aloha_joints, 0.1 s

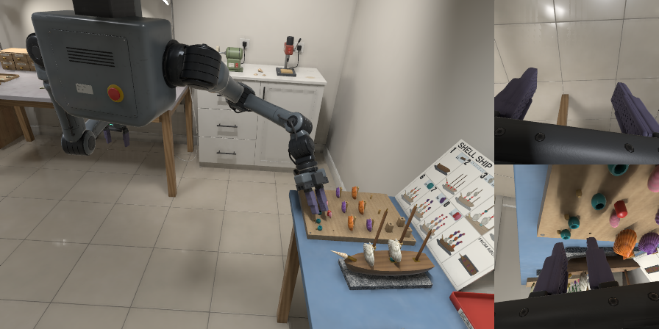R joints 62 2 109 119 47 -18 -60, 34 -645 833, -47 -44 -77, 68 -74 0, 27. L joints 0 2 15 99 10 -99 -25, 415 369 710, 0 0 -100, 0 100 0, 94. Torso joints 387. Base. Camera -758 -571 1430, 84 18 -51, 25 -97 6
[0.000, 0.029, 0.262, 1.726, 0.170, -1.736, -0.430, 1.00, 1.088, 0.033, 1.908, 2.081, 0.829, -0.311, -1.044, 0.28, 0.387, 0.000, 0.000, 0.000]

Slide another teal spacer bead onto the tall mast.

[-0.001, 0.028, 0.262, 1.727, 0.170, -1.736, -0.430, 1.00, 1.059, 0.041, 1.935, 2.039, 0.805, -0.318, -1.000, 0.28, 0.387, 0.000, 0.000, 0.000]
